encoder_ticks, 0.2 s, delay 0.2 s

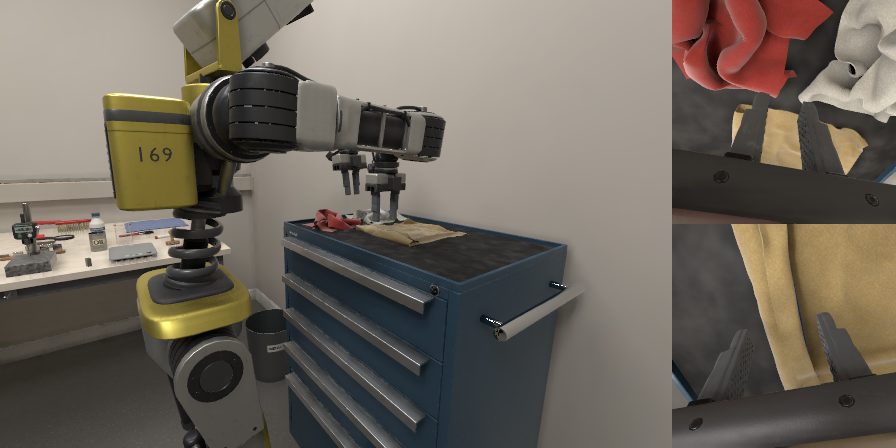R joints 86 1 -85 64 -95 92 -28, 499 36 455, 0 0 -100, 100 1 0, 55. L joints 107 41 -110 76 -67 79 -59, 533 235 508, 0 -18 -98, 100 1 0, 26. Torso joints 484. Base. Camera -117 -626 614, 55 81 -20, 83 -56 0
3030,2064,1075,2776,963,3099,1724,55,3268,2520,791,2913,1289,2950,1376,26,484,0,0,2048

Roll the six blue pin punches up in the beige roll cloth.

3009,2063,1063,2772,950,3077,1722,55,3268,2519,791,2913,1289,2950,1376,26,484,0,0,2048
